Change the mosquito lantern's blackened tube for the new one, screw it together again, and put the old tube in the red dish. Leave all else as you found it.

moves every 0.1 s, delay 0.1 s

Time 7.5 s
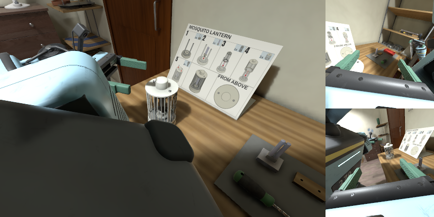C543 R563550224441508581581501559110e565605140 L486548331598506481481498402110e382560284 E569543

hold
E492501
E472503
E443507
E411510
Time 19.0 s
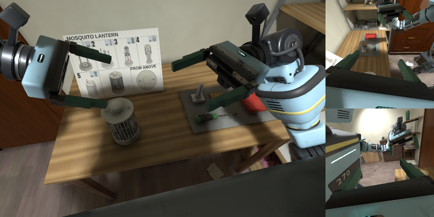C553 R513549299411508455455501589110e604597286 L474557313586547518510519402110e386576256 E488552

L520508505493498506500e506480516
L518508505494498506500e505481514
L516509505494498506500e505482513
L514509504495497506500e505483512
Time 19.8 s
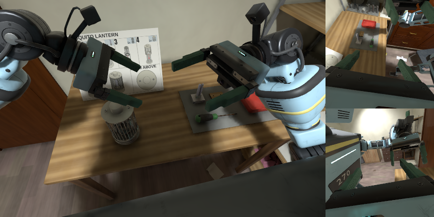C553 R513549299411508455455501589110e604597286 L487565317576564514516503401110e390560267 E488552

L504507503498497504500e503489505
L503505503498498504500e502490504
L502505502498498503500e503492504
L502504502499498502500e501494502
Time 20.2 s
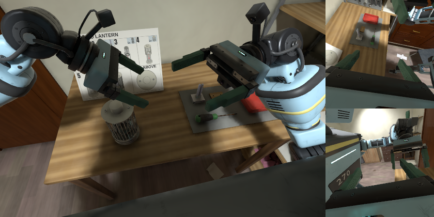C553 R513549299411508455455501589110e604597286 L489567319571569514519500402110e392556269 E488552

L501503501500499502500e501495502
L501501501e501497501
hold
hold
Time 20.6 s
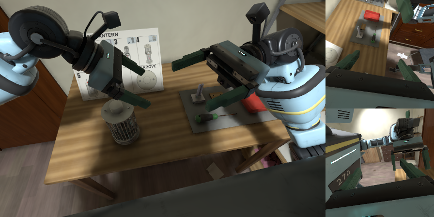C553 R513549299411508455455501589110e604597286 L490569319569571515521500402110e392555269 E488552

hold
hold
R504505504501501497500 L500499500500500500493
R510511509502501494492 L500500500500500500477
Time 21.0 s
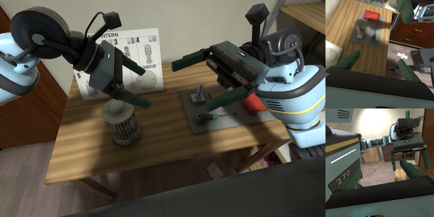C553 R514550299411508455455501589110e605597285 L490569319569571515521500402108e392555269 E488552

R518520516504502490500 L500500500
R524527522505503486494 L500500500500500500491
R528531525506504484500
R529533526506504483494
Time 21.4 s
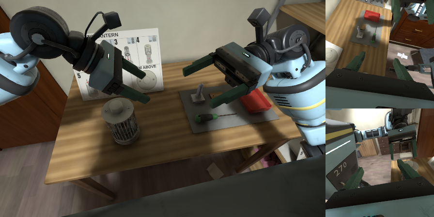C553 R522559308412526460459503591096e613591285 L490569319569571515521500402080e392555269 E488552

R529533527505503483500
R530532527506503483494
R530533527506504482500
R530532526506504483493
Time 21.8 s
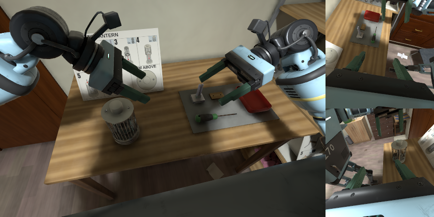C553 R535574320420551468465504593084e619584284 L490569319569571515521500402080e392555269 E488552

R531532526506504483500
R531532527506504482494
R531531527506503482500
R531531527506503483494
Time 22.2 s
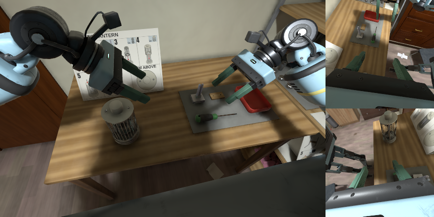C553 R549588332435573478471504596071e622579285 L490569319569571515521500402080e392555269 E488552

R531531527506504483500
R531531526506504483496
R527533523506503485500
R522535519505503488500
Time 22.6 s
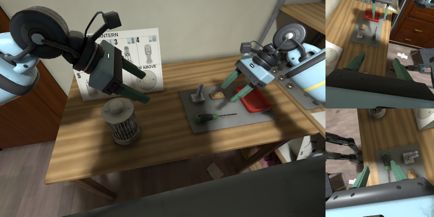C553 R562602344455588488477501597061e622577286 L490569319569571515521500402080e392555269 E488552

R512537512503502492500
R504537505501501496500
R500528501
R499518500
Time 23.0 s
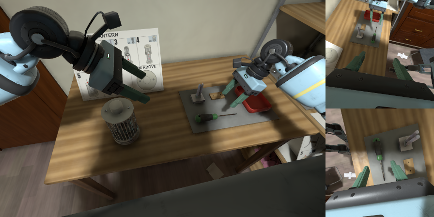C553 R567618349464593492479500598061e621580285 L490569319569571515521500402080e392555269 E488552

R499509500
hold
R500501500
hold
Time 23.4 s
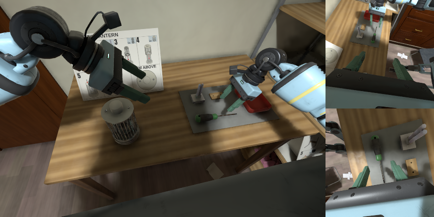C553 R567621349463593492479500598061e621581285 L490569319569571515521500402080e392555269 E488552

hold
hold
R497506499500500500497
R494513497500500500493
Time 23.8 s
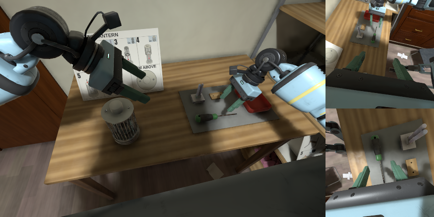C553 R566623348463593492479500598060e621582285 L490569319569571515521500402080e392555269 E488552

R491523496500500500492
R488530495500500500496
R488531495
R489527496
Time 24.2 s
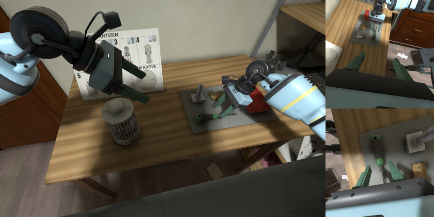C553 R562634346463593492479500598050e618586283 L490569319569571515521500402080e392555269 E488552

R491522498
R493518499e493511498
R495512499
R497508499
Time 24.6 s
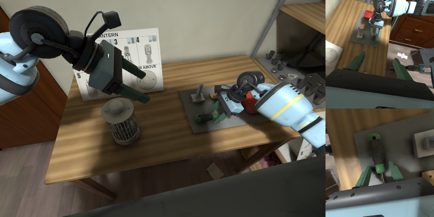C553 R558642345463593492479500598050e616590282 L490568319569571515521500402080e392555269 E488552

R499504500
hold
hold
R500502499500500500493
hold
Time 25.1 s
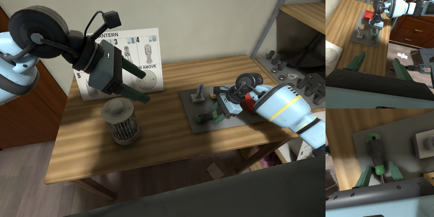C553 R558643346463593492479500598050e615591282 L490568319569571515521500402080e392555269 E488552

hold
R499502500500500500493
hold
R499502500500500500493
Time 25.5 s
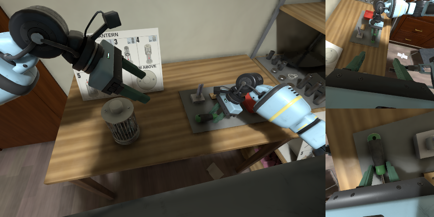C553 R558643345463593492479500598036e615591282 L490568319569571515521500402080e392555269 E488552

hold
R500502500500500500493
hold
hold
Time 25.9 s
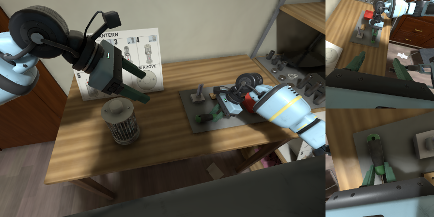C553 R558643345463593493479500598026e615591282 L490568319569571515521500402080e392555269 E488552

hold
R500502500500500500493
R500502500500500500504
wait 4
R500497500
R500490500
R499479500
R496471498500500501500
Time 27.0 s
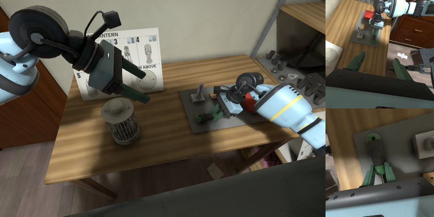C553 R558640345463593493479500598026e616589282 L490568319569571515521500402080e392555269 E488552

R488468495499500505500
R480469492498500509500
R473471488497500513500
R467472485497500516500
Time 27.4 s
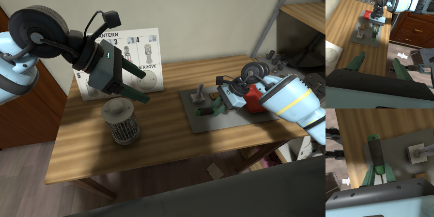C553 R552626342455589491480500598026e617588283 L490568319569571515521500402080e392555269 E488552

R464473484497499517500
R464473484497499516500
R465473484496500516500
R465472484496500517500
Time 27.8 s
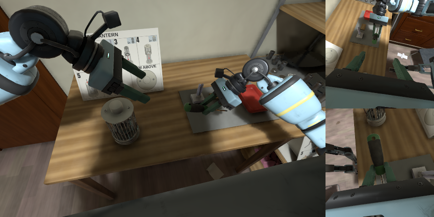C553 R536614335435574486479499598026e615591282 L490568319569571515521500402080e392555269 E488552

R465472484497500517500e488515496
R466472485497500516500
R467473486497500515500
R468472487497500513500
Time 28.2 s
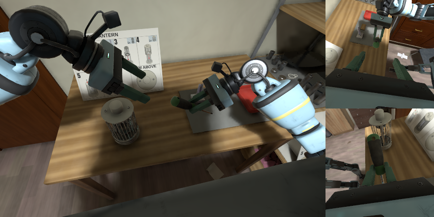C553 R521601328418555483479500598026e610597280 L490568319569571515521500402080e392555269 E488552

R471474490498500508500
R476477493500500504500
R483484496500500502500
R490490498
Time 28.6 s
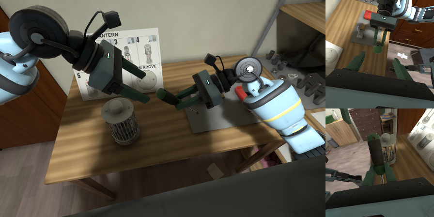C553 R509591323413546482479500598026e604599283 L490568319569571515521500402080e392555269 E488552

R496495499
R499498500
R499499500
hold
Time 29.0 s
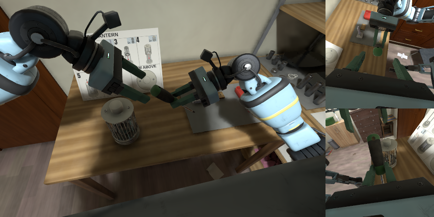C553 R507589323413545482479500598026e603598284 L490568319569571515521500402080e392555269 E488552

hold
hold
L503503502500500500497
L507507503
L513512506499500500491
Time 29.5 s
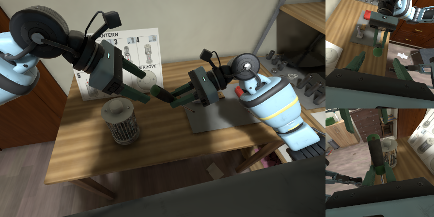C553 R507589323413545482479500598026e604598284 L491569320569571515521500402077e393556270 E488552

L517516508499500500483
L519518507
L518519506500500499493
L516516504
